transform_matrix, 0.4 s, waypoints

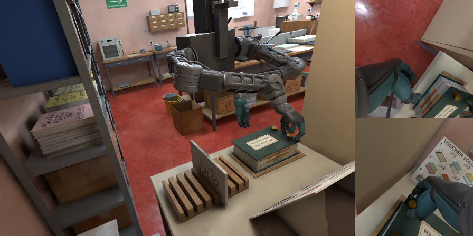R 565 -67 88, 0 -1 -100, 100 -4 0, 31, tips 14 24 124, 25 70 125, 6 70 125, -10 42 59. L 342 -54 60, 80 -55 -24, 20 -14 97, 41, tips 15 -19 124, 21 -74 125, 4 -75 125, -13 -75 121. Base. Camera 918 -785 569, -78 43 -45, 54 83 -12
right matrix: 0.041 0.999 0.004 0.565 0.999 -0.041 -0.008 -0.067 -0.008 0.004 -1.000 0.088; gripper: 0.031; thumb: 0.014 0.024 0.124; index: 0.025 0.070 0.125; middle: 0.006 0.070 0.125; ring: -0.010 0.042 0.059
left matrix: 0.572 0.201 0.795 0.342 0.821 -0.139 -0.554 -0.054 -0.001 0.970 -0.245 0.060; gripper: 0.041; thumb: 0.015 -0.019 0.124; index: 0.021 -0.074 0.125; middle: 0.004 -0.075 0.125; ring: -0.013 -0.075 0.121
base: 0.000 0.000 0.000

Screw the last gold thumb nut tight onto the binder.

right matrix: -0.638 0.770 -0.004 0.564 0.770 0.638 -0.008 -0.067 -0.003 -0.008 -1.000 0.087; gripper: 0.033; thumb: 0.014 0.023 0.124; index: 0.024 0.070 0.125; ring: -0.010 0.040 0.065
left matrix: 0.571 0.202 0.796 0.343 0.821 -0.140 -0.554 -0.054 0.000 0.969 -0.245 0.060; thumb: 0.015 -0.018 0.124; index: 0.021 -0.075 0.125; middle: 0.004 -0.076 0.125; ring: -0.012 -0.075 0.121
